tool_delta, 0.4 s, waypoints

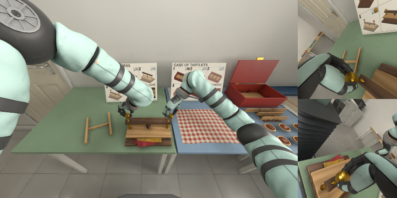R 112 405 326, 0 100 0, -91 0 -42, 20, tips 12 22 104, 20 55 105, 5 54 105. L -111 404 326, 0 100 0, 94 0 -34, 20, tips 13 -23 104, 20 -55 105, 6 -56 105. Base. Head 0 34. Camera 572, 0 67 74, 100 0 0

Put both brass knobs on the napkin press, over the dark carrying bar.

R498501506500500500485t501513497i499492498m500494498 L501498506500500500485t501487496i499506499m500508497 B500500500 E500499
